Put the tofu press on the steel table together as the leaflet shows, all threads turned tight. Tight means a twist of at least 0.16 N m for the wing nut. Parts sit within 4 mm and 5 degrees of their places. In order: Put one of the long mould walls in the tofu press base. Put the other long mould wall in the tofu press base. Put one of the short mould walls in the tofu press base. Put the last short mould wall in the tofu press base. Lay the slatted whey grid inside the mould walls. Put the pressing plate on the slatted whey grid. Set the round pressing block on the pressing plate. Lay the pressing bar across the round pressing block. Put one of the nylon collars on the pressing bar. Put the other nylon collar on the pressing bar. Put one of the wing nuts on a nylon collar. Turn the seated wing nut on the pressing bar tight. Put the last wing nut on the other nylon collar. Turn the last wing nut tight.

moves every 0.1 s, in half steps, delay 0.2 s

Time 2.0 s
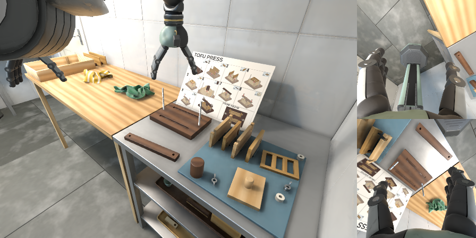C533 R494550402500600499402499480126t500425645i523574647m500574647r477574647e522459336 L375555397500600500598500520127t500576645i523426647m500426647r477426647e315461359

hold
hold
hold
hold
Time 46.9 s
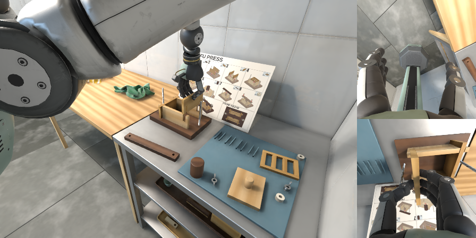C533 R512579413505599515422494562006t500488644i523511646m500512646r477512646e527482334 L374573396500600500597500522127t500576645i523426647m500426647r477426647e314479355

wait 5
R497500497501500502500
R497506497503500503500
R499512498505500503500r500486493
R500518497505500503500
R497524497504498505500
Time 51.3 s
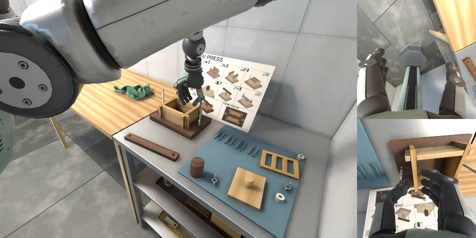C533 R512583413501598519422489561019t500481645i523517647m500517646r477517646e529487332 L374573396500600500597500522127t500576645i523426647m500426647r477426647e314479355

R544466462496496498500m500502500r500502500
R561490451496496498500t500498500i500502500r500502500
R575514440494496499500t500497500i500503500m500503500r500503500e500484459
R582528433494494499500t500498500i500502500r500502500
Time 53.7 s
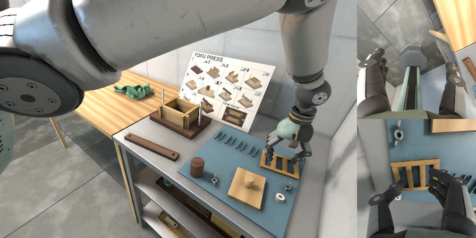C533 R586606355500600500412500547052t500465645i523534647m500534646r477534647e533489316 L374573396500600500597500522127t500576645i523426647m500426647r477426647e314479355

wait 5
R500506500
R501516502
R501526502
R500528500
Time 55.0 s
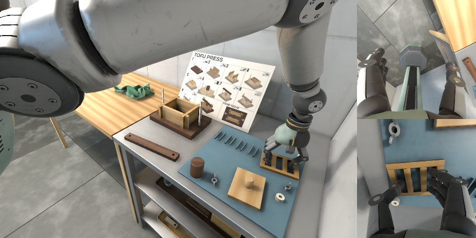C533 R586612356500600500412500547052t500464645i523534647m500534646r477534647e535493317 L374573396500600500597500522127t500576645i523426647m500426647r477426647e314479355

Ri500495500m500495500r500496500
R500502497i500499500m500501500r500499500
Rt500506499i500498500m500499500r500498500
Rt500508498i500497499m500498499r500497499
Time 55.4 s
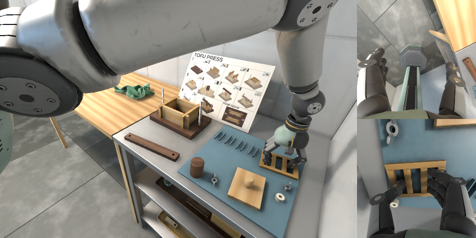C533 R586613356500600500412500547046t500467645i523532647m500531646r477530647e535494318 L374573396500600500597500522127t500576645i523426647m500426647r477426647e314479355

R499492498m500496499r500496499
R499478498t500508498i500495499m500495499r500494499
R497456497
R496438495
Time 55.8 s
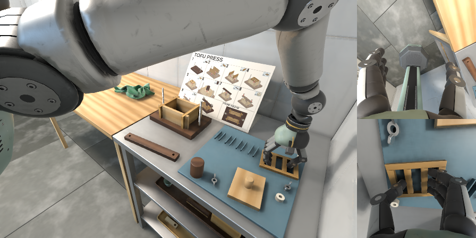C533 R586612356500600500412500547045t500469645i523531646m500531646r477531647e535494318 L374573396500600500597500522127t500576645i523426647m500426647r477426647e314479356

R493420501
R487414506
R472422520
R457438532500502500500
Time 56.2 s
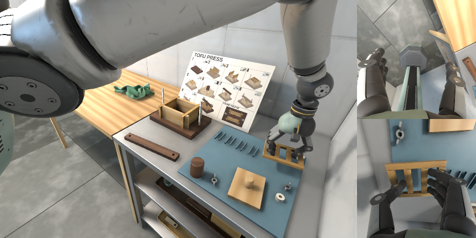C533 R585599356500600500412500547044t500469645i523531646m500531646r477530647e533486315 L374572396500600500597500522127t500576645i523426647m500426647r477426647e314479355

R438452548498504501500
R424464559498506501500
R413472568500506500500
R410476570500506500500
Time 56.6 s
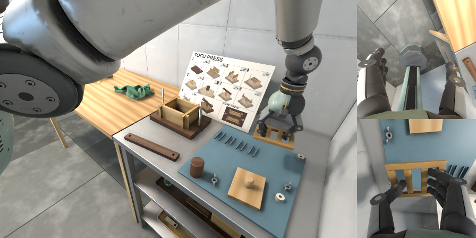C533 R577587363500600500413500549044t500469645i523531646m500531646r477530647e529477314 L374572396500600500597500522127t500576645i523426647m500426647r477426647e314479356

R409476569501506502500
R407478570501506502500
R409478569501506502500e495502538
R409478569501506502500
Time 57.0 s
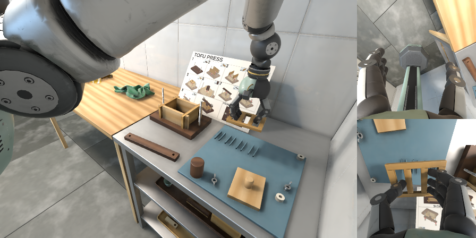C533 R558582378500600499415500552044t500469645i523531646m500531646r477530647e527475317 L374573396500600500597500522127t500576645i523426647m500426647r477426647e314479355

R409476569500506500500
R409476569500504500500
R409478569501504502500
R409478569501506502500
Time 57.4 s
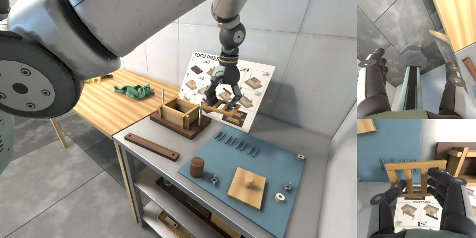C533 R537577396501600499418501557044t500469645i523531646m500531646r477530647e526476325 L374573396500600500597500522127t500576645i523426647m500426647r477426647e314479355

R409476569501506502500e463486571
R409476571501506502500
R412480566501504502500
R420488560501504502500
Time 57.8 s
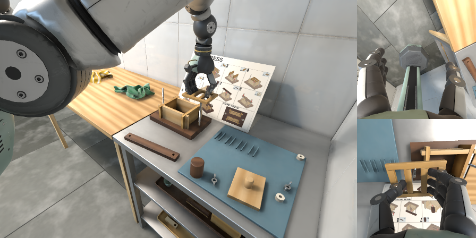C533 R520573409500600499420501560044t500469645i523531646m500531646r477530647e521475339 L374573396500600500597500522127t500576645i523426647m500426647r477426647e314479355

R438502545501504502500
R456518531
R475534517
R489544506
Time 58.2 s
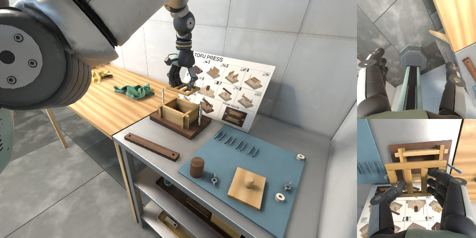C533 R503571422500600499422501563044t500469645i523531646m500531646r477530647e511472352 L374573396500600500597500522127t500576645i523426647m500426647r477426647e314479355

R497550500
R499550498
R497546497
R497536497
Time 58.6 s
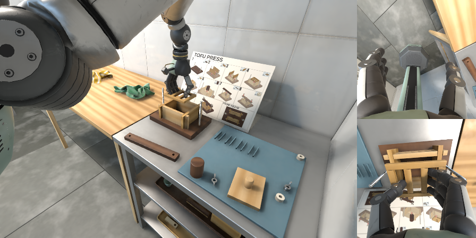C533 R500583425500600499422501563044t500469645i523531646m500531646r477530647e510477357 L374572396500600500597500522127t500576645i523426647m500426647r477426647e314478355

R499526496
R500514497
R500506497
hold
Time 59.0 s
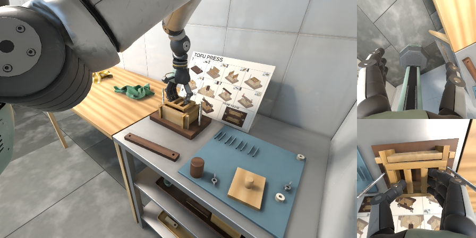C533 R500590425500600499422500563044t500469645i523531646m500531646r477530647e511481360 L374573396500600500597500522127t500576645i523426647m500426647r477426647e314478355

R497496497
hold
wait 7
R502500499
R503502500
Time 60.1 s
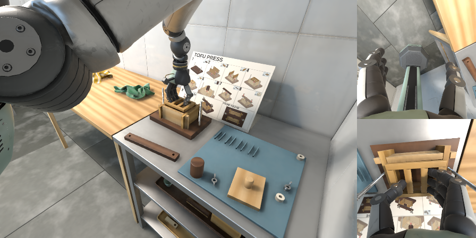C533 R500591425500600499422500563044t500469645i523531646m500531646r477530647e511481360 L374573396500600500597500522127t500576645i523426647m500426647r477426647e314479355

R502508499502498499500
R500512497
R499520496
R497526497
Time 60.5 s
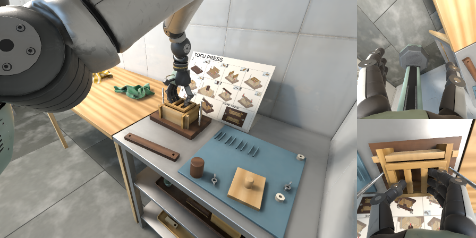C533 R501592426500600500422500562044t500469645i523531646m500531646r477530647e511482360 L374573396500600500597500522127t500576645i523426647m500426647r477426647e314478355

R499532498
R500534497
R497532497
R497528497
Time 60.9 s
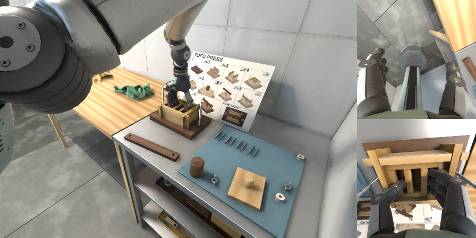C533 R501599426500600500422500562044t500469645i523531646m500531646r477530647e511485362 L374573396500600500597500522127t500576645i523426647m500426647r477426647e314478355

R497520497
R500510497
hold
hold
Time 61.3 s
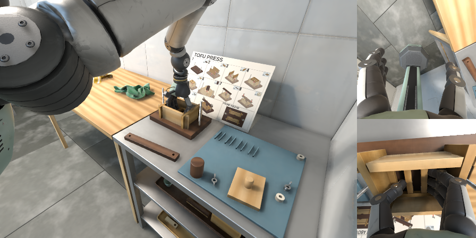C533 R501605426500600500422500562044t500469645i523531646m500531646r477530647e510488364 L374573396500600500597500522127t500576645i523426647m500426647r477426647e314478355

hold
Rt500504500i500498500m500498500r500497500
Rt500499500i500499500m500499500r500499500
Ri500501500m500501500r500501500
Ri500501500m500501500
Rt500499500i500502500m500502500r500502500
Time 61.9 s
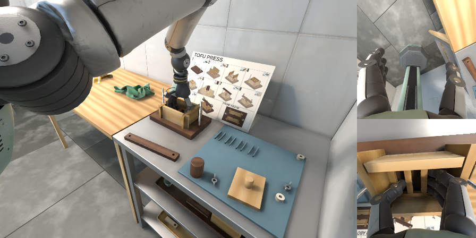C533 R501605426500600500422500562046t500468645i523531646m500531646r477531647e510488364 L374573396500600500597500522127t500576645i523426647m500426647r477426647e314478355

Ri500502500m500502500
Rt500498500m500503500
Ri500502500r500502500
R497492497t500497500
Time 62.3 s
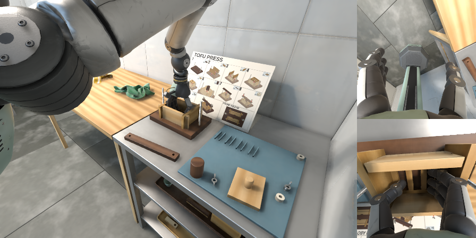C533 R501605426500600500422500562047t500468645i523532646m500532646r477532647e510488364 L374573396500600500597500522127t500576645i523426647m500426647r477426647e314478355

R497482497i500503500m500503500
R497464497i500502500
R500446497t500499500i500499500m500501500
R499428498m500499500
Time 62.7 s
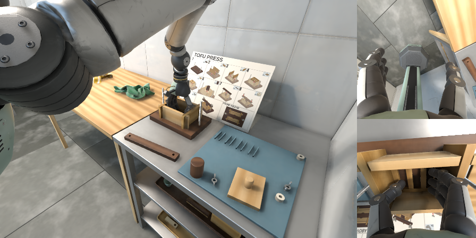C533 R501603426500600500422500562051t500466645i523534646m500534646r477533647e511487364 L374573396500600500597500522127t500576645i523426647m500426647r477426647e314478355

R497410497
R499406493500502500500
R504408486500506500500
R513426472500512500500m500499500r500499500
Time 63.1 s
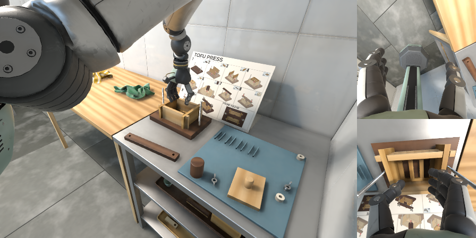C533 R501587426500600500422500562051t500465645i523533646m500534646r477533647e511481359 L374573396500600500597500522127t500576645i523426647m500426647r477426647e314479355

R523450453499518498500
R536476433499528498500t500501500
R546498414500536500500t500505499i500498500m500498500r500498500
R550514403498540501500t500501500i500499500m500499500e550518421
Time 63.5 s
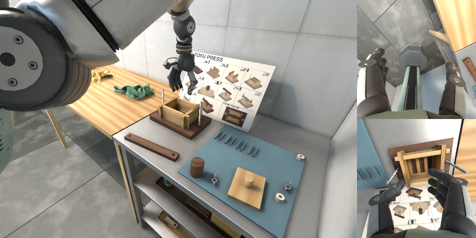C533 R505574418500600500429500570050t500465645i523533646m500533646r477533647e515475349 L374573396500600500597500522127t500576645i523426647m500426647r477426647e314479355

R550520400498542501500t500502500e524486421
R549518399499544498500i500499500m500499500r500499500e514476419
R551520394499546498500t500501500e515486413
R552522393499544498500t500505499i500497500m500497500r500497499e510488417
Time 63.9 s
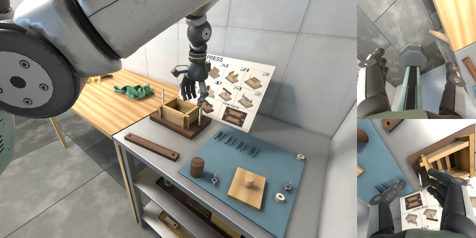C533 R515577398499600500453500588047t500467645i523532646m500532646r477531647e525477331 L374573396500600500597500522127t500576645i523426647m500426647r477426647e314478355

R556524391500546500500t500501500i500498500m500498500r500498500e501486419
R557524392500546500500t500502500i500499500m500499500r500499500e495484421
R552524393500544500500t500504500i500498500m500498500r500497500e492486429
R551524394499544498500t500501500i500498500m500498500r500498500
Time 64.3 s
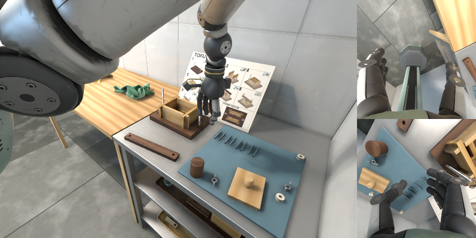C533 R527582376500600500486500599043t500470644i523530646m500530646r477529646e527473312 L374573396500600500597500522127t500576645i523426647m500426647r477426647e314479356

R552522393499544498500t500502500
R554522395498544501500t500500501
R552524396500544500500t500500501
R548526404500540500500t500504500i500498500m500498500r500498500
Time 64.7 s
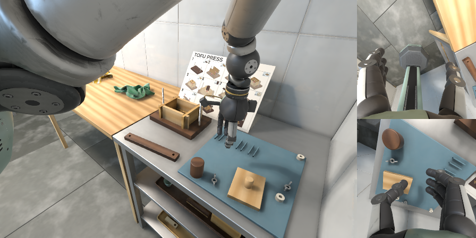C533 R538588353500600500519500598039t500472645i523529646m500529646r477528646e524470296 L374573396500600500597500522127t500576645i523426647m500426647r477426647e314479356

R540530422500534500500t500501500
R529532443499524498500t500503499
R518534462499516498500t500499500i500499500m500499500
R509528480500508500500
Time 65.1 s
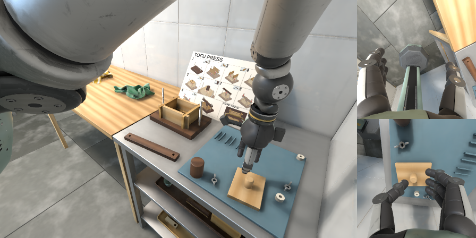C533 R547593336499600500543500590037t500473645i523527646m500527646r477527646e522471285 L374572395500600500597500522127t500576645i523426647m500426647r477426647e314479356

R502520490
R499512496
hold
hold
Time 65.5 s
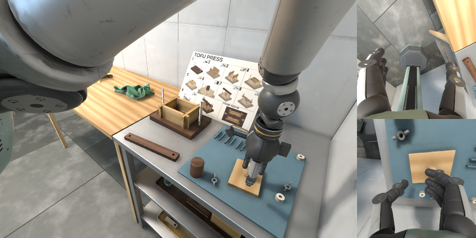C533 R550600331499600500550501587036t500473645i523527646m500527646r477526646e524474284 L374573396500600500597500522127t500576645i523426647m500426647r477426647e314479356

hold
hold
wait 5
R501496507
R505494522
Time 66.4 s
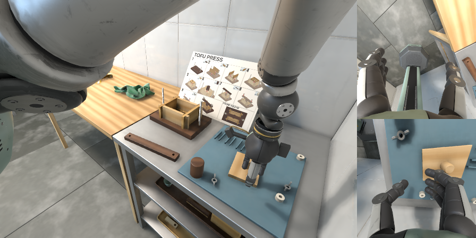C533 R550601331499600500550501587036t500473645i523527646m500527646r477526646e524474284 L374573396500600500597500522127t500576645i523426647m500426647r477426647e314479356

R510492541
R514490556
R516494561
R515500560
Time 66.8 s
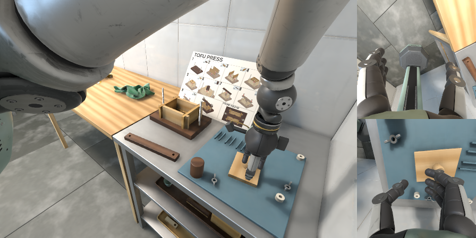C533 R552599338499600500550501587036t500473645i523527646m500527646r477526646e526475287 L374572396500600500597500522127t500576645i523426647m500426647r477426647e314479356

R511510545
R507520528
R503528510
R500532500
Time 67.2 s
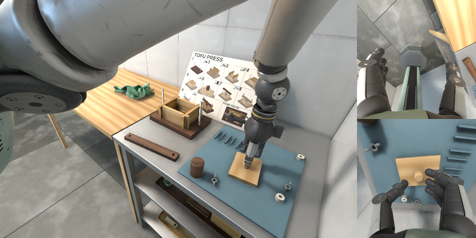C533 R555601349499600499550501587036t500473645i523527646m500527646r477526646e529479296 L374573396500600500597500522127t500576645i523426647m500426647r477426647e314479356

R499528498
R497522497
R499516498
R499510498t500502500i500499500m500499500r500499500
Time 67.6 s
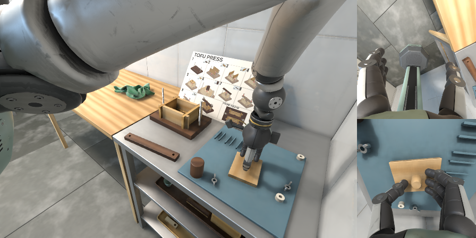C533 R555607350499600499550501587036t500473645i523527646m500527646r477526646e532484299 L374572396500600500597500522127t500576645i523426647m500426647r477426647e314479356

Rt500505500i500495500m500495500r500495500
R497500497t500509500i500492500m500492500r500492500
Rt500505500i500490500m500490500r500496500
Rt500505500i500495500m500496500r500495500
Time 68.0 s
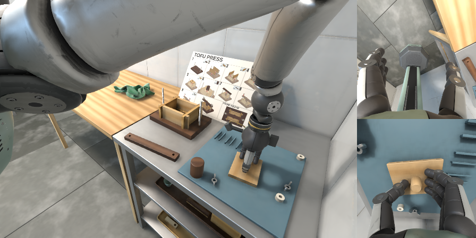C533 R555610350500600500550501587032t500475645i523524646m500524646r477524646e532485300 L374573396500600500597500522127t500576645i523426647m500426647r477426647e314479356

Rt500505500i500496500m500501500r500495500
Rt500510497i500497499m500496499r500495499
Rt500519492i500492497m500490497r500492497
R499498498t500523489i500490496m500486495r500490496
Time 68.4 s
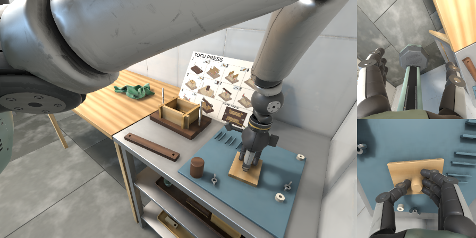C533 R555610350499600499550501587023t500480645i523517646m500520647r477517646e532485300 L374573396500600500597500522127t500576645i523426647m500426647r477426647e314479356

R499488498t500518491i500493497r500493497
R499476498t500514494i500496499m500484495r500496499
R499458498t500507497i500501501m500485496r500501501
R499440496t500500501i500504502m500485496r500505502
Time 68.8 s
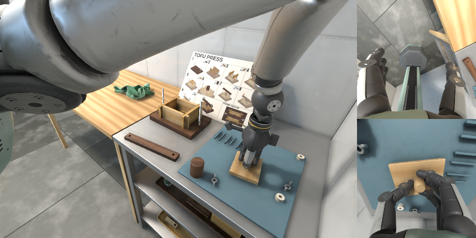C533 R555608350500600500550500587018t500488642i523508643m500523647r477508643e532485300 L374573396500600500597500522127t500576645i523426647m500426647r477426647e314479356

R499420496t500499501i500505502m500486497r500505502
R496408498t500501500
R494408502500498500500t500505499i500501501r500501501
R492414509500494500500t500507497m500490497
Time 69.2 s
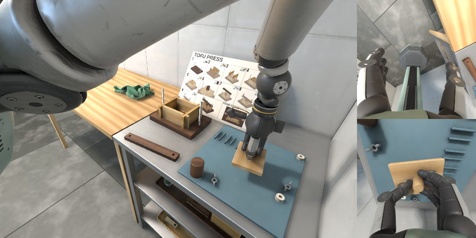C533 R555594350500600500550500587020t500484644i523512645m500521647r477512645e529478296 L374573396500600500597500522127t500576645i523426647m500426647r477426647e314479356

R480426524498486501500t500508497i500499500r500499500
R469442541498478501500
R454462561500468500500t500506498m500491497
R442478575500460500500i500501500
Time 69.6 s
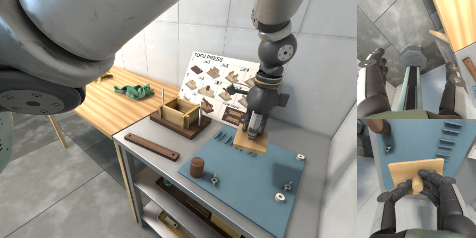C533 R553579353500600500545501589019t500483644i523512645m500520647r477513645e524470293 L374572395500600500597500522127t500576645i523426647m500426647r477426647e314479356

R436486583500454500500t500504499r500501500
R433490585500452500500m500491497
R428492589500450500500
R429492591501450502500e499508581
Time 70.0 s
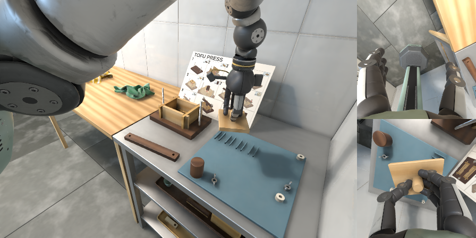C533 R540573371500600499514501599020t500483645i523513645m500520647r477512645e524468303 L374573396500600500597500522127t500576645i523426647m500426647r477426647e314479356

R431490589501450502500
R431490587500450500500
R430490588500450500500
R431488589503450500500
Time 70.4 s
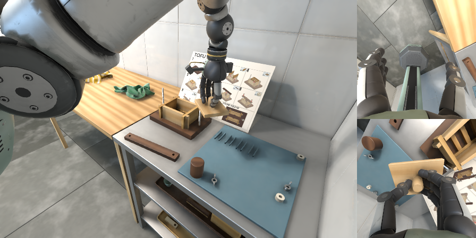C533 R526572391500600499476501597020t500483645i523513645m500520647r477513645e524470319 L374573396500600500597500522127t500576645i523426647m500426647r477426647e314479356

R431488589503452500500e454486589
R431490587501452502500e442482591
R438498579501456502500e443490582
R448508566501462502500
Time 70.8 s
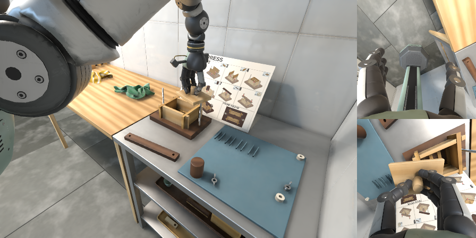C533 R511570411500600499443501582020t500483645i523513645m500520647r477513645e517469338 L374573396500600500597500522127t500576645i523426647m500426647r477426647e314479355

R462520546501472502500
R474528529503482500500
R487538513503492500500
R494546502
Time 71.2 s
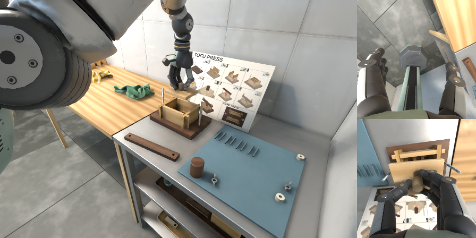C533 R502573423500600498425501566020t500483645i523513645m500520647r477513645e506468353 L374573396500600500597500522127t500576645i523426647m500426647r477426647e314479355

R499544498
R500536497
R499524496
R497514497
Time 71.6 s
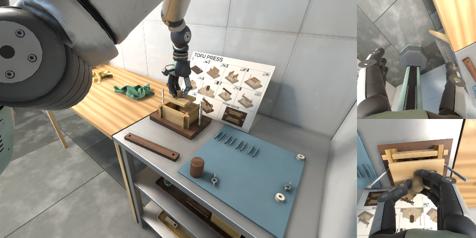C533 R500583426500600499423500563020t500483645i523513645m500520647r477513645e506473358 L374572396500600500597500522127t500576645i523426647m500426647r477426647e314479355

hold
hold
hold
hold
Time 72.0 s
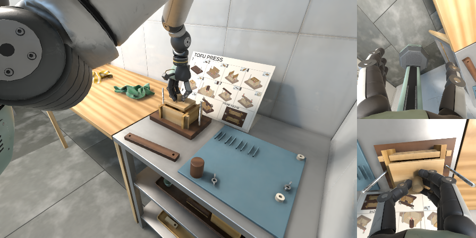C533 R500587425500600499423500563020t500483645i523513645m500520647r477513645e507475359 L374573396500600500597500522127t500576645i523426647m500426647r477426647e314479355

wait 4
R501500494
R502504493499502498500
R502508493
R502510496
R500514497
